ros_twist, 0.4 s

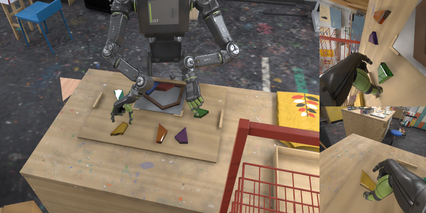R 645 -199 73, 44 -7 -90, -17 -99 0, 47, tips 15 4 124, 15 89 126, 6 43 74, -10 40 66, -22 39 60. L 553 177 63, 17 54 -83, -95 30 0, 53, tips 15 0 124, 15 -93 125, 6 -43 74, -10 -40 66, -21 -39 60. Base. Camera 1580 54 1111, -70 -5 -71, -3 100 -4

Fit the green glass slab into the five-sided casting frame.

right_twist: {linear: {x: 0.036, y: -0.026, z: -0.024}, angular: {x: -0.02, y: -0.01, z: -0.19}}
right_gripper: {position: 0.047}
right_thumb: {thumb_x: 0.000, thumb_y: 0.000, thumb_z: 0.000}
right_index: {index_x: 0.000, index_y: 0.000, index_z: 0.000}
right_middle: {middle_x: 0.000, middle_y: 0.000, middle_z: 0.000}
right_ring: {ring_x: 0.000, ring_y: 0.000, ring_z: 0.000}
right_little: {little_x: 0.000, little_y: 0.000, little_z: 0.000}
left_twist: {linear: {x: 0.000, y: 0.001, z: 0.000}, angular: {x: 0.00, y: 0.00, z: 0.00}}
left_gripper: {position: 0.053}
left_thumb: {thumb_x: 0.000, thumb_y: 0.000, thumb_z: 0.000}
left_index: {index_x: 0.000, index_y: 0.000, index_z: 0.000}
left_middle: {middle_x: 0.000, middle_y: 0.000, middle_z: 0.000}
left_ring: {ring_x: 0.000, ring_y: 0.000, ring_z: 0.000}
left_little: {little_x: 0.000, little_y: 0.000, little_z: 0.000}
cmd_vel: {linear: {x: 0.000, y: 0.000}, angular: {z: 0.000}}
